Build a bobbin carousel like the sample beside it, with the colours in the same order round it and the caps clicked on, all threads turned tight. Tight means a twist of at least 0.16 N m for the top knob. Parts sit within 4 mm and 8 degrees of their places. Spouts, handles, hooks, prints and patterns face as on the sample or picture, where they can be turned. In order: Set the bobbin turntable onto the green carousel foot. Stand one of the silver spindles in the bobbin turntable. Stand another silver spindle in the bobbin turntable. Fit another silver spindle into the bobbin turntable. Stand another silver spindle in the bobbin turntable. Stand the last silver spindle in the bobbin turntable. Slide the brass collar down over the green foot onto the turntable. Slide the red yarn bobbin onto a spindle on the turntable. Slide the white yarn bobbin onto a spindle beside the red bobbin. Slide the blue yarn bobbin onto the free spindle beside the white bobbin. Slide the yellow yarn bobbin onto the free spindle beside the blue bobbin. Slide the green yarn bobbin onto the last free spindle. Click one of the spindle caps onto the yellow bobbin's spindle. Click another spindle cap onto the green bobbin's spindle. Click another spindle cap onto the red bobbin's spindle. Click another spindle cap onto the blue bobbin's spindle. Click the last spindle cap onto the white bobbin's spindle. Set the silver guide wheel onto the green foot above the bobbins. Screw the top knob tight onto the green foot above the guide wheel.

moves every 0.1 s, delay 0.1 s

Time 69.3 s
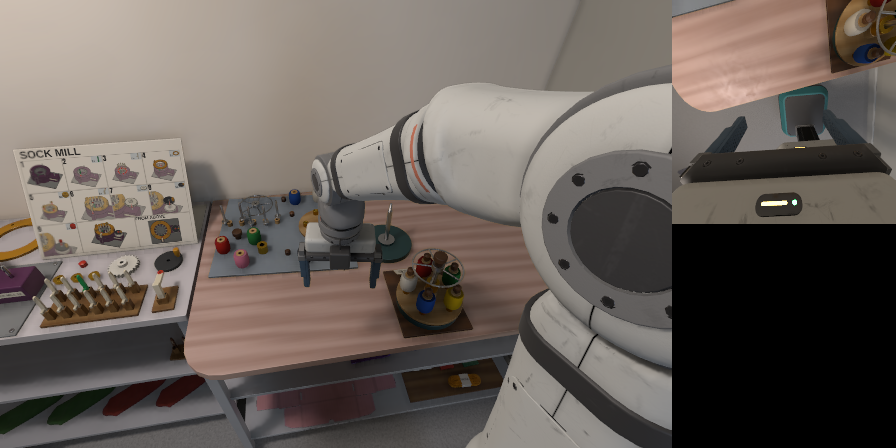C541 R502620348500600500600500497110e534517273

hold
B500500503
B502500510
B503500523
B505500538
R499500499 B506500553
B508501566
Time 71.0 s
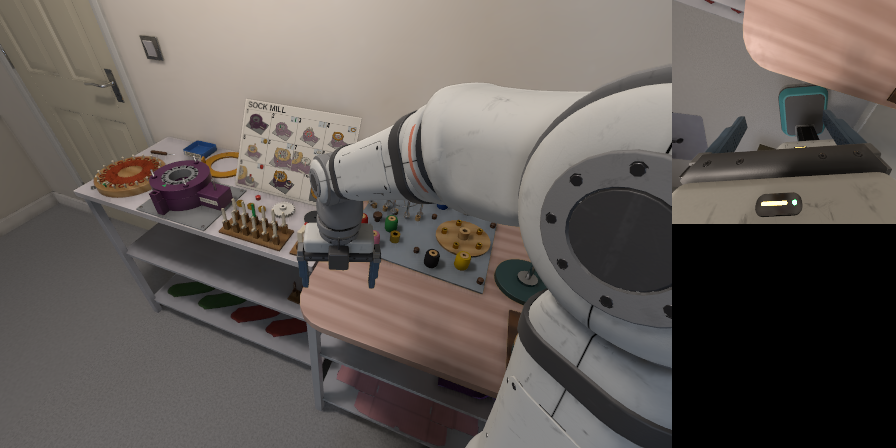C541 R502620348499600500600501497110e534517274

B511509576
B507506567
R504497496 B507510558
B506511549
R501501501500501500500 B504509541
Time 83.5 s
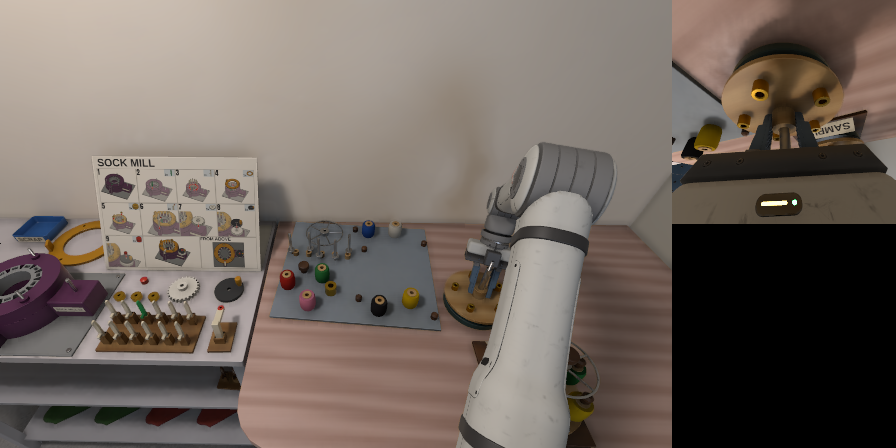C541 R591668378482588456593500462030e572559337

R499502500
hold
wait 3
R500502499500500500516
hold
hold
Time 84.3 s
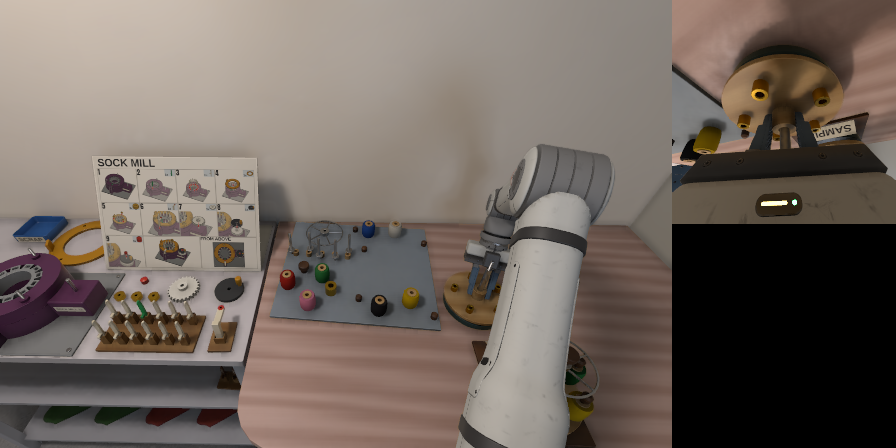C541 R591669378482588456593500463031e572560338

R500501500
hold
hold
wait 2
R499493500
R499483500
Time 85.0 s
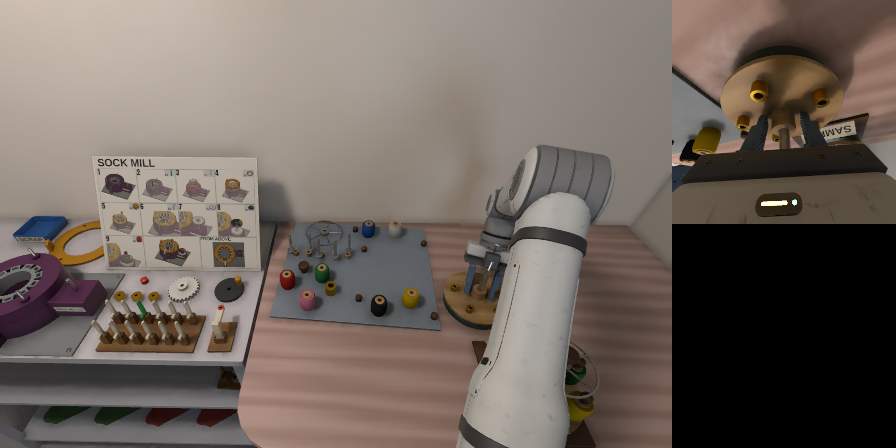C541 R591669378482588456593500463046e572560338

R500466500
R500454500
R500445500
R499443501
R496443503500499500500
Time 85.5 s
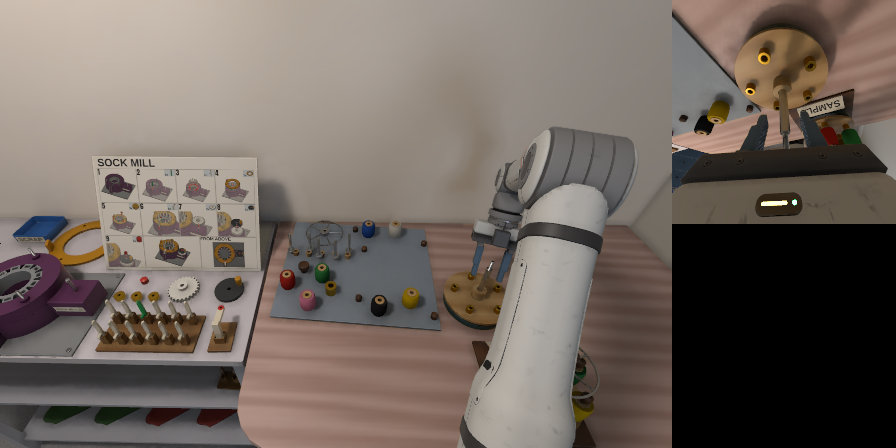C541 R591648378482588456593500463046e569551332

R489446507501498499500
R475458514503497499500
R462473520505496498500
R453492525507495498500
R450506526509494498500
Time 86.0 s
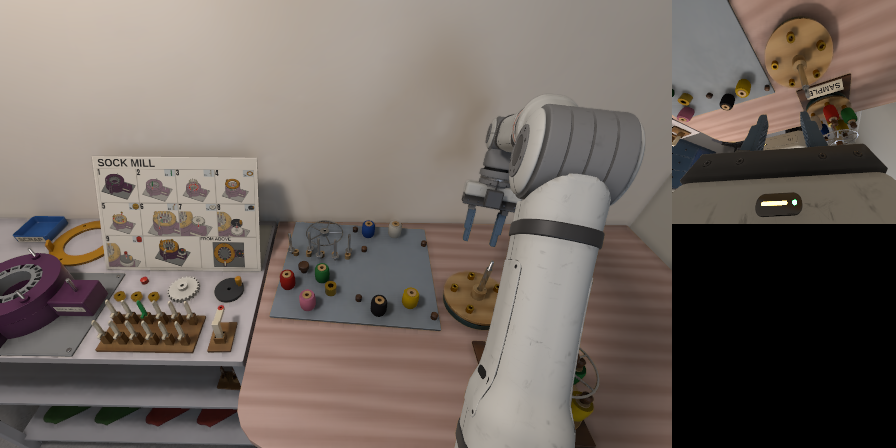C541 R579627384487591460595500467046e561542325

R451515526509494498500
R452519526509494497500
R452521526509493498500
R451520526510493498500
R452520526510493499500
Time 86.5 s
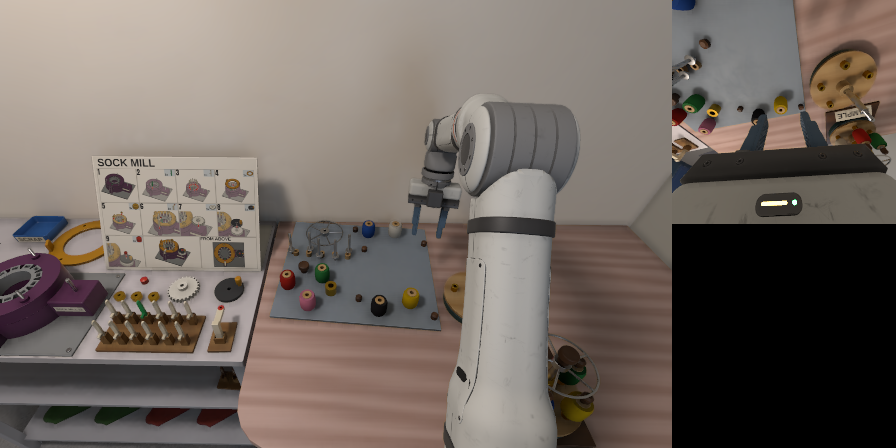C541 R553635398495596474598500479046e548542329

R452520526510493499500
R452520527510494499500
R451519526510494499500
R451519526509494500500
R454519525508494500500
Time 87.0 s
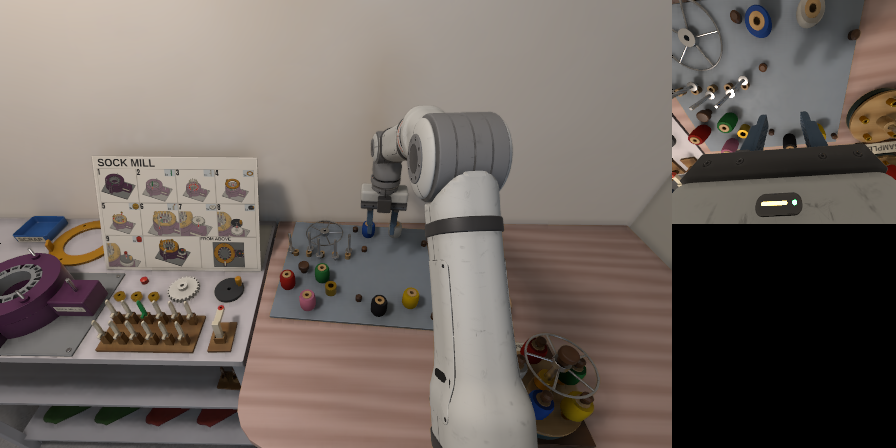C541 R528646412499600490600500490046e535547334

R461516521507496500500
R469512516506497500500
R481507510
R490504505
R497501502501499500500
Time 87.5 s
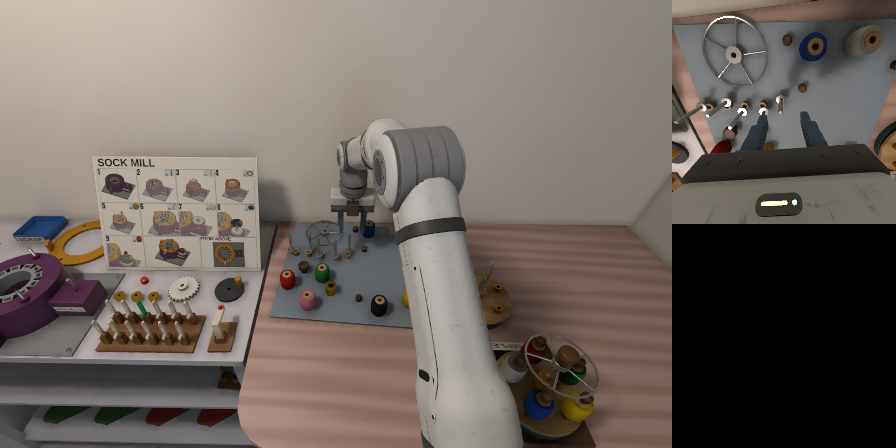C541 R512652421500600499600500496046e526553339

R499500500
hold
hold
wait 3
R499506501500500500475
R499513502
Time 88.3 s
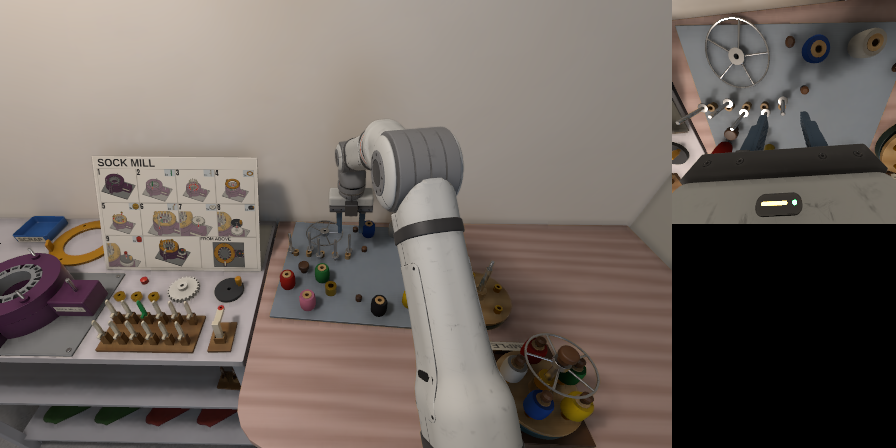C541 R511653421500600500600500497046e525554339

R499520501
R500521500
R500515499
R500508500
R500503500
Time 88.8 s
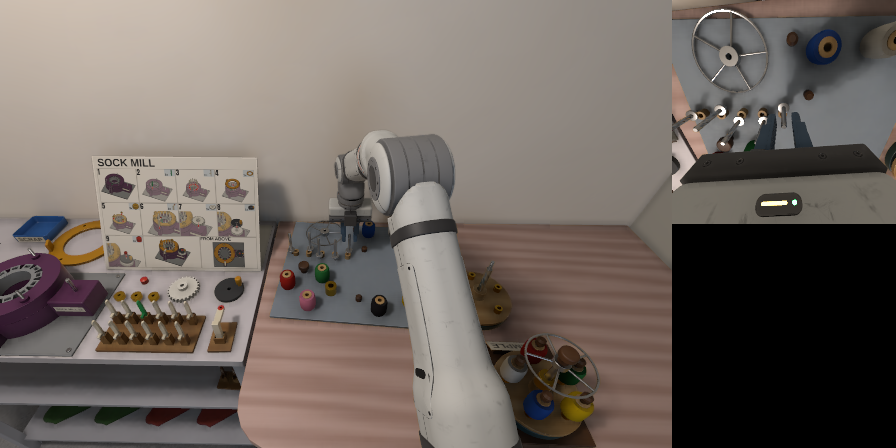C541 R511661422500600500600500497021e524558342

R500501500
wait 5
R500500500500500500479
hold
hold
hold
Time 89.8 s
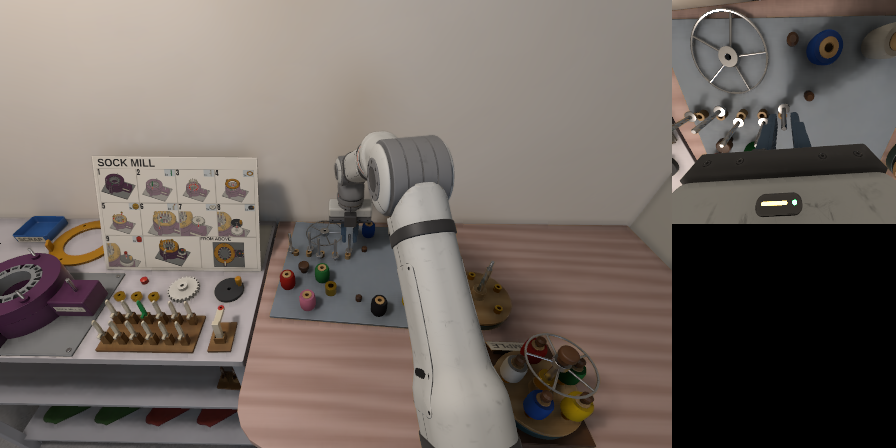C541 R511662422500600500600500497014e524558342

hold
hold
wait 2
R500492500
R500483499
R503468498
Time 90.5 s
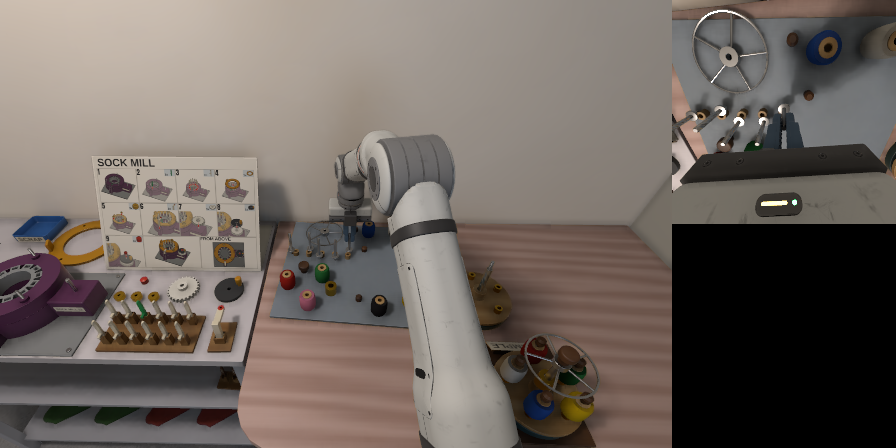C541 R511660422500600500600500497006e524558342

R507458495
R517453491
R526455485
R534462480
R539469476
